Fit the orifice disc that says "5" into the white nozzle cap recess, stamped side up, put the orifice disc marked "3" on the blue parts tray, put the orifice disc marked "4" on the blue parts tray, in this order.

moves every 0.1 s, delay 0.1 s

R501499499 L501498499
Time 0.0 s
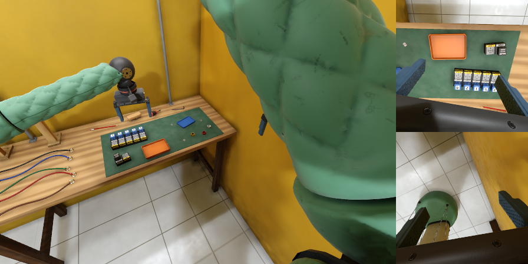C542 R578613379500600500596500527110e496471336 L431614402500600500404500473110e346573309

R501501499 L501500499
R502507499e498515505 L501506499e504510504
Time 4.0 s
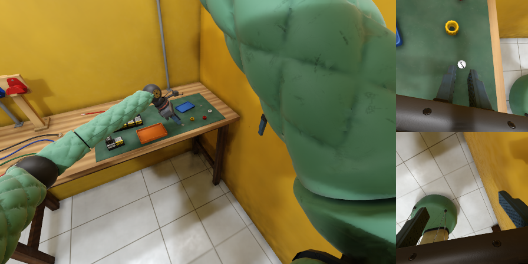C542 R577613379500600500596500527110e496471336 L475642432551585512522500402020e376606321

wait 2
L500497498
L500496498
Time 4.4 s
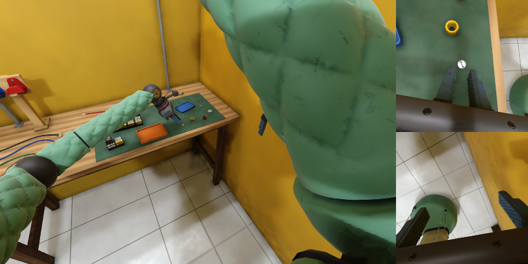C542 R578613379500600500596500527110e496471336 L475642432551585512522500402020e376606321

hold
hold
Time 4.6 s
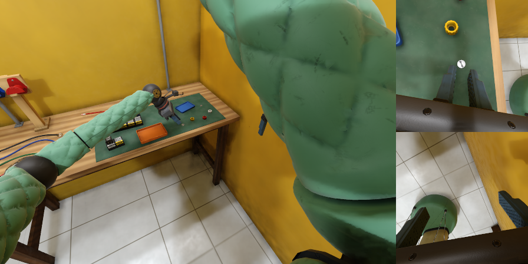C542 R578613379500600500596500527110e496471336 L475642431551585512522500402020e376606321

hold
L505501500500503500500
L510504501500505499500
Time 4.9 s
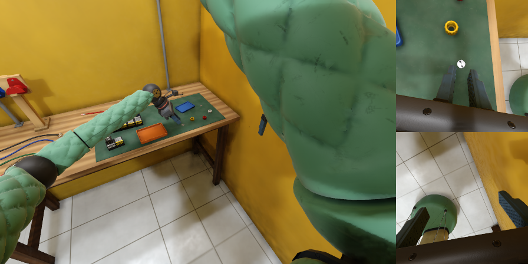C542 R578613379500600500596500527110e496471337 L475642431551585511521500402020e376606321

L513505502500504500500
L512506503
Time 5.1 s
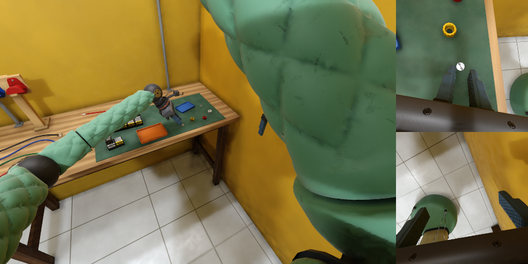C542 R578613379500600500596500527110e496471337 L478643432553585509517500402020e379607322

L510504502
L508504501
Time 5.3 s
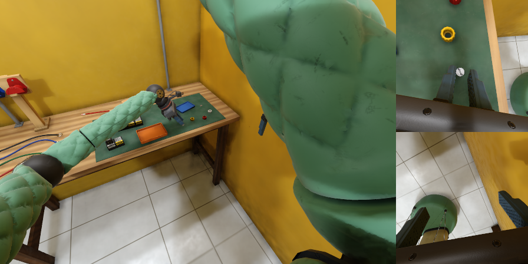C542 R577613379500600500596500527110e496471336 L480645433552585509517500401020e381607323

L504502500
L501502499
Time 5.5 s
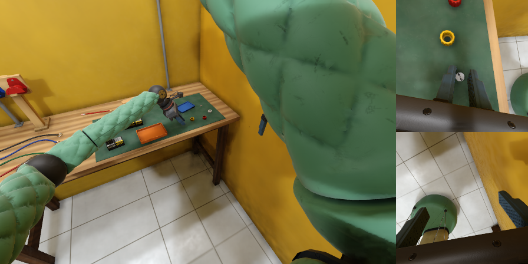C542 R578613379500600500596500527110e496471336 L481646433552585509517500401020e382608324

L500500499
hold
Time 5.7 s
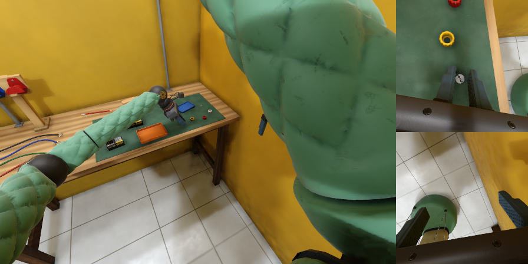C542 R578613379500600500596500527110e496471336 L481646433552585509517500401020e382608324

hold
L500499499
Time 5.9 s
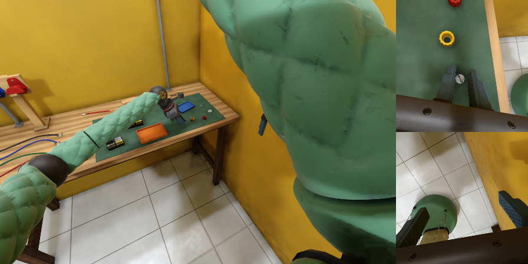C542 R578613379500600500596500527110e496471336 L481646433552585509517500401020e382608324

L500501499
L500502499
L500503499
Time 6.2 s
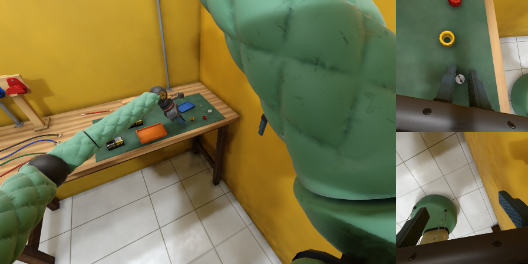C542 R578613379500600500596500527110e496471336 L481647433552585509517500401020e382608323

L500503499
L500503499
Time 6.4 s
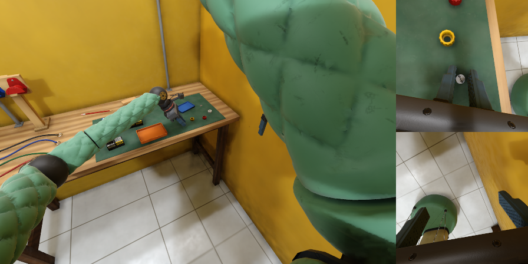C542 R578613379500600500596500527110e496471336 L481648433552585509517500401020e382609323

L500498499
hold
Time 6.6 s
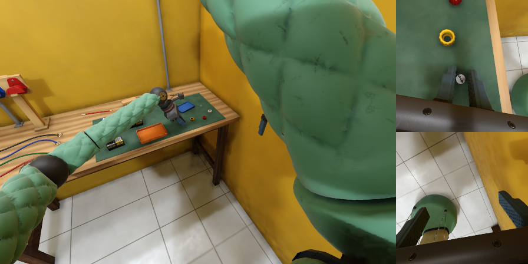C542 R577613379500600500596500527110e496471337 L481648433552585509517500401020e382609324

hold
hold
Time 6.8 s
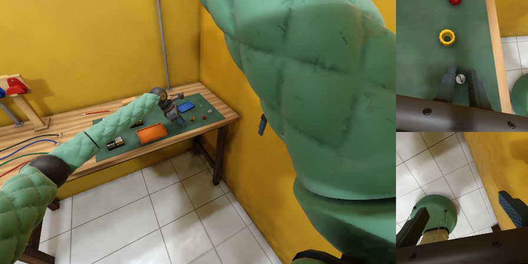C542 R577613379500600500596500527110e495471337 L481647433552585509517500401020e382609323

hold
hold
hold
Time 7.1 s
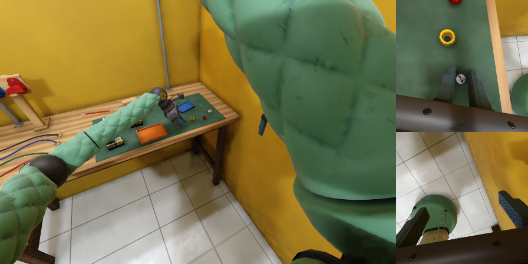C542 R578613379500600500596500527110e496471336 L481647433552585509517500401020e382609323

L500499499500500500497
L500499499500500500496
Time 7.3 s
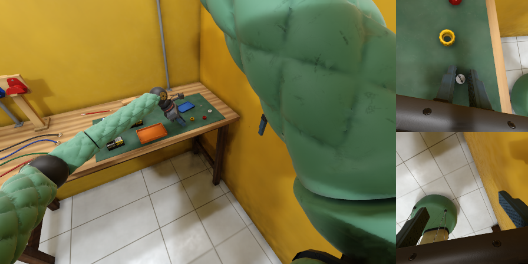C542 R578613379500600500596500527110e496471336 L481648433552585509517500401017e382609323

hold
L500499499500500500497
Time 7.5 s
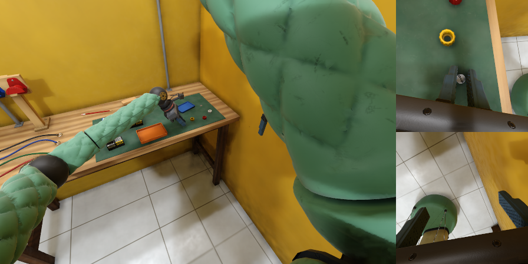C542 R578613379500600500596500527110e496471336 L481648433552585509517500401016e382609323

hold
hold
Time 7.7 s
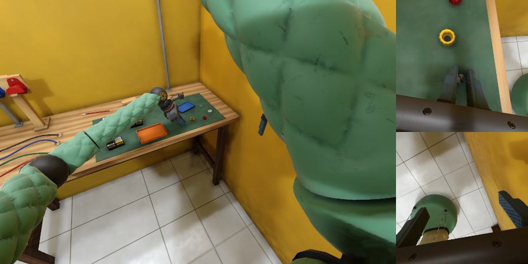C542 R578613379500600500596500527110e496471337 L481648433552585509517500401015e382609323

L500494499
L500489499500499500500
L503482502500497500500
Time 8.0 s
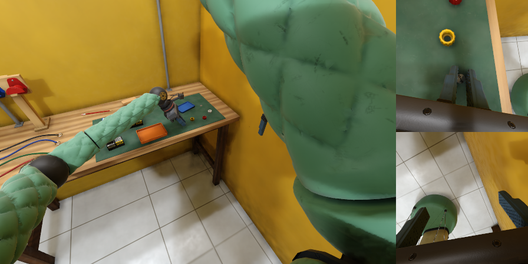C542 R578613379500600500596500527110e496471336 L481646433552585509517500401015e382608324

L507478505500496500500
L517480512501496500500
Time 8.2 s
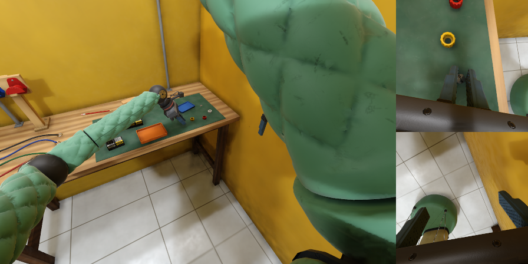C542 R578613379500600500596500527110e496471336 L482643434552585510520500402015e383607325

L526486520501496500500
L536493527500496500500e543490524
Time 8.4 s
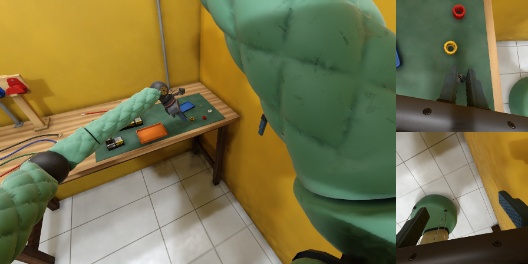C542 R578613379500600500596500527110e496471337 L486639437552585512522500403015e388605328

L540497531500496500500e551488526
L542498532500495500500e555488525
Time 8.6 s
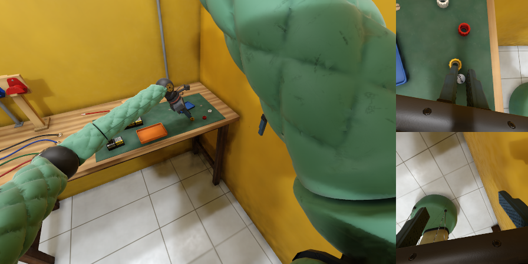C542 R577613379500600500596500527110e495471336 L493639443551585513525500403015e396602333

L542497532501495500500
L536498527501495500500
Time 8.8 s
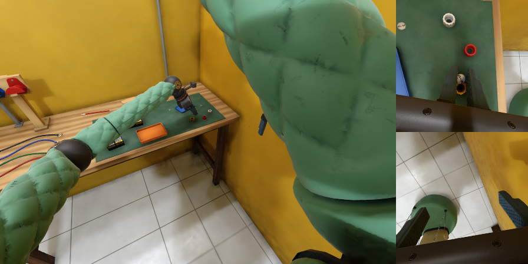C542 R577613379500600500596500527110e495471336 L502639450551585514528499404015e406600337

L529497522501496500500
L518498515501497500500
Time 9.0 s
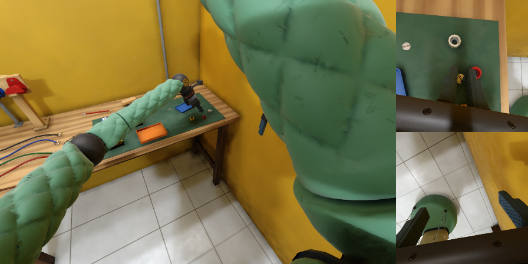C542 R577613379500600500596500527110e495471336 L509638455551585516531499405015e415598340

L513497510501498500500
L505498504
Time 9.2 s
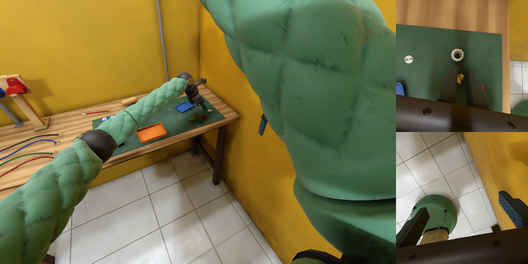C542 R577613379500600500596500527110e495471336 L512638458550585517533500405015e419597341

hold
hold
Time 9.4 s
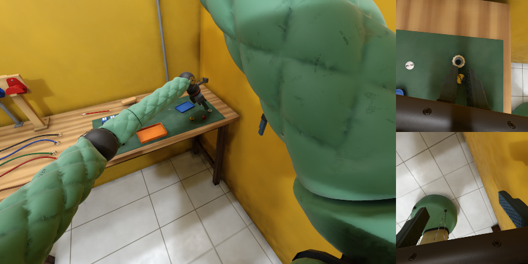C542 R577613379500600500596500527110e495471336 L514638459550585517533500406015e420596341

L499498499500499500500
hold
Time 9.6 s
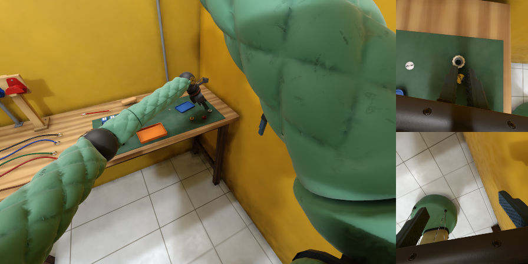C542 R577613379500600500596500527110e495471336 L513638459550585518533500406015e420596341

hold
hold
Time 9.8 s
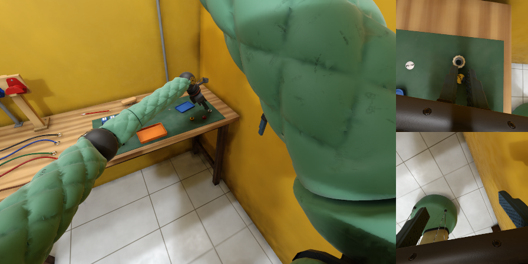C542 R577613379500600500596500527110e495471336 L513638459550585518534500406015e420596341

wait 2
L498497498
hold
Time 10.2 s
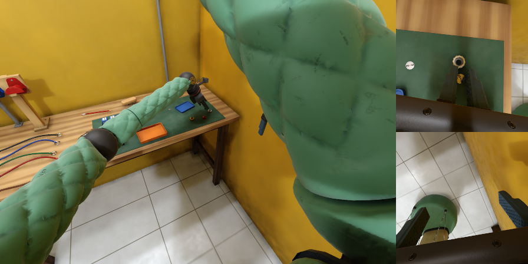C542 R577613379500600500596500527110e495471336 L513638459550585518534500406015e419596341

hold
hold
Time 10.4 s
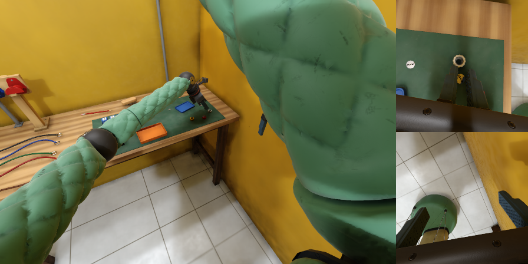C542 R577613379500600500596500527110e495471336 L513638459550585518534500406015e419596341

L504499502
L509501505
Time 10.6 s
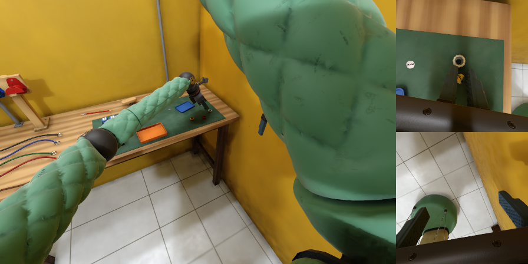C542 R577613379500600500596500527110e495471336 L514638460550585518534500406015e420596341

L514502506
L513503506
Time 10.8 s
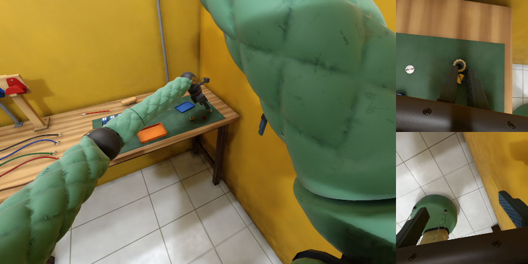C542 R577613379500600500596500527110e495471336 L516639461550585518534500406015e424596342

L510504505501500500500
L507504503
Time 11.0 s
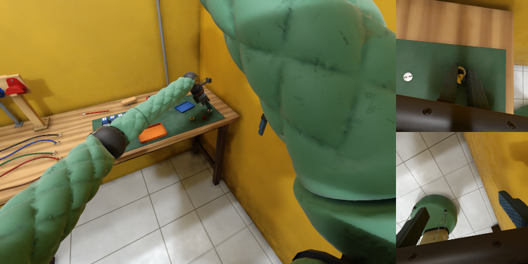C542 R577613379500600500596500527110e495471336 L519641463550585518534500406015e428595343

L504504501
L501502500
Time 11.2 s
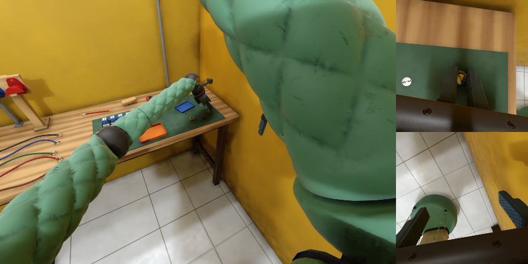C542 R577613379500600500596500527110e495471336 L520642463550585518534500406015e430595343

hold
hold
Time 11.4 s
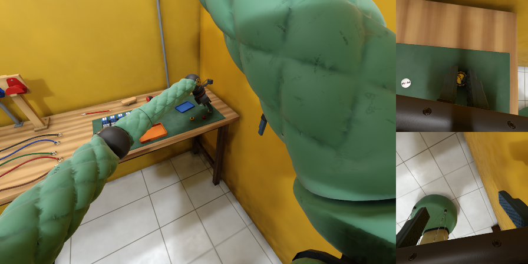C542 R577613379500600500596500527110e495471336 L520642464550585518534500406015e430596343

hold
L500500498
L500501497
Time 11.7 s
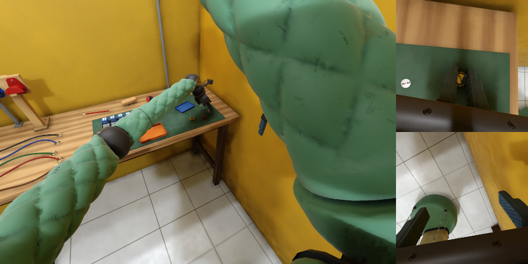C542 R577613379500600500596500527110e495471336 L520643464550585518534500406015e430596343

L500502497e511496503
L499500498e510496502
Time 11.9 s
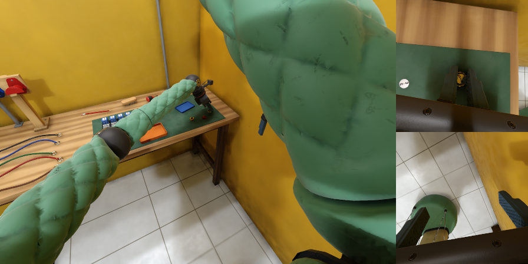C542 R577613379500600500596500527110e495471336 L520644463550585518534500406015e430596343

hold
hold
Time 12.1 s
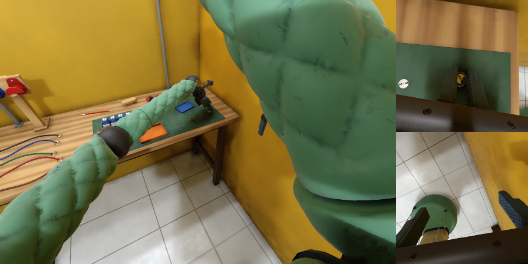C542 R577613379500600500596500527110e495471336 L520644463550585518534500406015e430596343

hold
L499497499
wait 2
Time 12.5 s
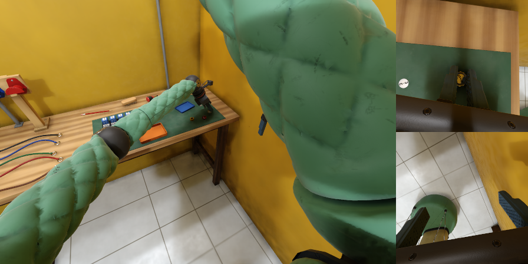C542 R577613379500600500596500527110e495471336 L520644463550585518534500406015e430596343

hold
L499499498
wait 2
